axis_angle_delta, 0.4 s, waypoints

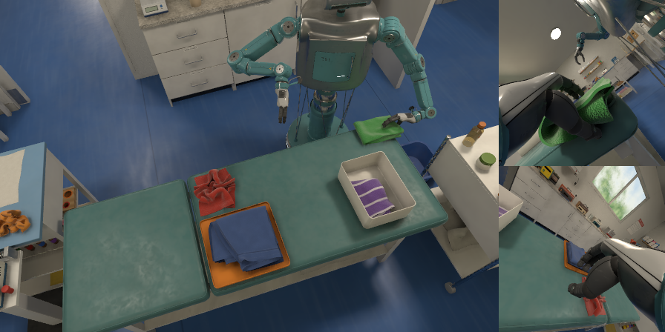R 480 -233 983, 30 0 -95, 95 0 30, 40, tips 15 20 124, 21 74 125, 4 75 125. L 269 348 707, 29 -68 -67, -27 62 -74, 79, tips 15 0 125, 21 -91 126, 4 -95 125. Base. Camera 1574 -170 2253, -53 -13 -84, -13 99 -7

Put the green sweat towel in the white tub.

right position: 0.0 0.0 0.0; gripper: 4.0; thumb: 0.0 0.0 0.0; middle: 0.0 0.0 0.0
left position: -0.3 0.7 0.4; rotation: 0.97 0.22 0.12 0.8; gripper: 6.7; thumb: 0.0 -0.9 0.0; index: 0.0 0.5 0.0; middle: 0.0 0.4 0.0
base: 0.0 0.0 0.0
